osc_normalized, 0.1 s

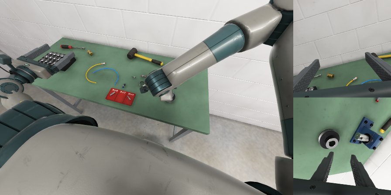R 475 10 979, 61 -18 -77, 77 35 53, 48. L 399 603 1118, 99 9 -7, 8 -99 -13, 128. Camera 117 26 1424, 48 17 -86, 34 -94 0

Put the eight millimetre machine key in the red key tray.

[0.017, 0.021, 0.040, 0.152, -0.005, -0.168, 0.35, 0.000, 0.000, 0.000, 0.000, 0.000, 0.000, -1.00]
